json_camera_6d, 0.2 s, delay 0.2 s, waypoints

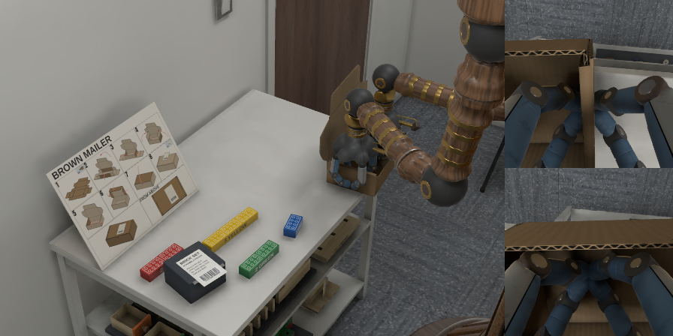R 397 -42 2421, 1 80 60, -97 17 -20, 2, tips 0 -11 173, 11 0 173, 0 11 173, -11 0 173. L 299 43 2290, 1 80 60, 26 58 -77, 11, tips 0 17 172, 14 -1 172, 1 -14 171, -16 2 171. Base. Camera 1445, -1 -80 -60
{"right": {"position": [0.397, -0.042, 2.421], "rotation": [0.260, 0.582, -0.771, -0.966, 0.166, -0.200], "gripper": 0.002, "thumb": [0.000, -0.011, 0.173], "index": [0.011, 0.000, 0.173], "middle": [0.000, 0.011, 0.173], "ring": [-0.011, 0.000, 0.173]}, "left": {"position": [0.299, 0.043, 2.290], "rotation": [0.965, -0.164, 0.205, 0.263, 0.581, -0.771], "gripper": 0.011, "thumb": [0.000, 0.017, 0.172], "index": [0.014, -0.001, 0.172], "middle": [0.001, -0.014, 0.171], "ring": [-0.016, 0.002, 0.171]}, "base": [0.000, 0.000, 0.000]}

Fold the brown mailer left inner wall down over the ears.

{"right": {"position": [0.398, -0.033, 2.425], "rotation": [0.255, 0.580, -0.774, -0.967, 0.159, -0.199], "gripper": 0.000, "thumb": [0.000, -0.007, 0.172], "index": [0.004, 0.000, 0.170], "middle": [0.000, 0.003, 0.169], "ring": [-0.004, 0.000, 0.169]}, "left": {"position": [0.298, 0.048, 2.291], "rotation": [0.964, -0.168, 0.204, 0.264, 0.583, -0.768], "gripper": 0.000, "thumb": [0.000, 0.003, 0.162], "index": [-0.009, 0.003, 0.156], "middle": [-0.003, 0.012, 0.151], "ring": [0.008, -0.003, 0.154]}, "base": [0.000, 0.000, 0.000]}
